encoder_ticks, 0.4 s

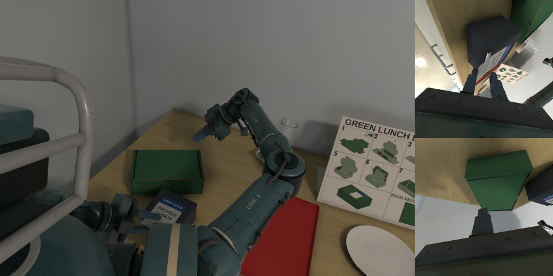R joints 97 45 -96 58 -47 79 -90, 593 -251 160, 7 65 -76, -98 -10 -17, 0. L joints 77 15 -98 130 -155 56 -1, 299 -146 90, 32 -77 -55, 57 -30 76, 28. Torso joints 375. Base. Camera -162 -225 719, 80 -6 -59, -1 -100 9
3150,2555,957,2702,1518,2951,1025,0,2929,2224,936,3532,280,2684,2032,28,375,0,0,2048

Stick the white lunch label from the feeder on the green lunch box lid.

3149,2555,957,2701,1518,2951,1025,0,2927,2225,936,3528,273,2681,2031,0,375,0,0,2048
